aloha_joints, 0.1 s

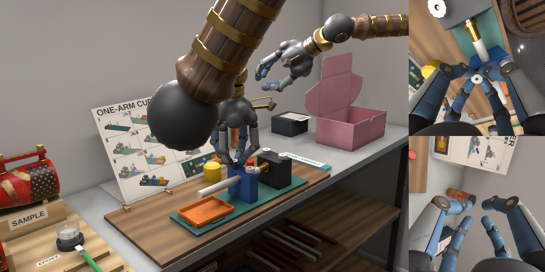R joints 82 57 -117 125 9 -48 91, 680 -240 291, 79 21 -57, 59 -51 63, 34, tips 0 -27 179, 26 0 178, 0 27 179, -26 0 178. L joints 42 34 -92 104 34 -100 76, 542 43 126, 0 1 -100, -94 -33 -1, 18, tips 0 19 177, 18 0 177, -1 -19 177, -20 2 178. Torso joints 564. Base. Camera -144 686 515, 74 -59 -32, -63 -77 -5
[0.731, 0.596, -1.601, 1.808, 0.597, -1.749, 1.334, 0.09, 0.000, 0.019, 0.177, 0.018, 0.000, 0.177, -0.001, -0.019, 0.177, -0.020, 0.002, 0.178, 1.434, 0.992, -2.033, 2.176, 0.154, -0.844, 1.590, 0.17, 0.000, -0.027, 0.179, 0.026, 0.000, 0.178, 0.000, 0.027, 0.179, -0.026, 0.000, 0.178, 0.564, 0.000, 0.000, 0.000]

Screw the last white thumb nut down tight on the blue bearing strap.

[0.718, 0.709, -1.682, 1.803, 0.707, -1.674, 0.971, 0.02, 0.000, 0.007, 0.171, 0.000, 0.000, 0.167, 0.001, 0.000, 0.166, 0.001, 0.000, 0.166, 1.435, 0.991, -2.035, 2.174, 0.153, -0.841, 1.590, 0.17, 0.000, -0.026, 0.179, 0.027, 0.000, 0.178, 0.000, 0.027, 0.179, -0.026, 0.000, 0.178, 0.565, 0.000, 0.000, 0.000]
